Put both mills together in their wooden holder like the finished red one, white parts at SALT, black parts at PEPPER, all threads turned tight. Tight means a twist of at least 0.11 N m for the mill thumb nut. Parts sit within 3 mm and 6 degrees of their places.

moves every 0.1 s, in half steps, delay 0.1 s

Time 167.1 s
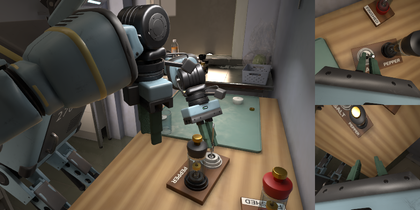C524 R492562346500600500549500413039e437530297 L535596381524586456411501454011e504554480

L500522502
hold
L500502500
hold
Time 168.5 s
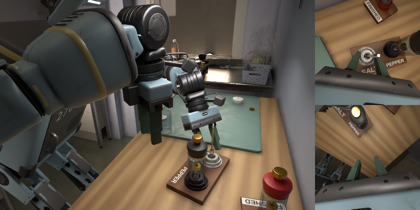C524 R492562346500600500549500413039e437530297 L535600381524586456411501454042e504557481

L478452543
L475446549
L480448538
L495460529500498502500
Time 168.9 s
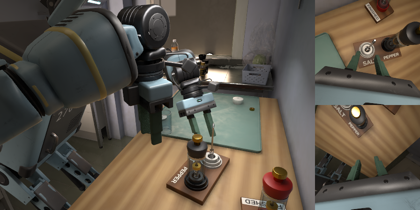C524 R492562346500600500549500413039e437530297 L532590388524586455411501453042e505553488

L515472529498494500500
L539486542498488498500
L563498566496482498500
L581506582496476498500
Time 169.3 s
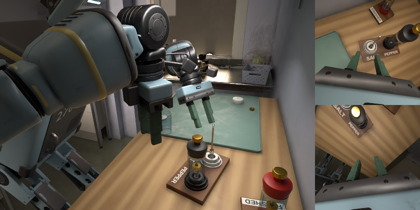C524 R492562346500600500549500413039e437530297 L534583395527586456414501449042e505550495

L588512591496474496500e491506565
L590514593493472495500e489506564
L591518595493472495500
L591520595495472494500
